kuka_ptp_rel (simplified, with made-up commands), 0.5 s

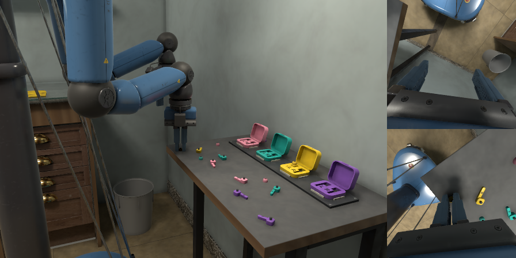R joints -26 -11 110 0 -99 146, 334 -90 15, 0 0 -100, 87 -50 0, 10. L joints -14 -2 116 0 -114 25, 400 136 96, 0 0 -100, -19 98 0, 94. Torso joints 726. Base. Camera -99 -914 358, 48 83 -29, 87 -50 1

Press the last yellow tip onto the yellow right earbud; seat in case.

R: PTP_REL {A1 8.97, A2 3.33, A3 0.68, A4 0.05, A5 -3.62, A6 13.29}
R: GRIP(0.3)
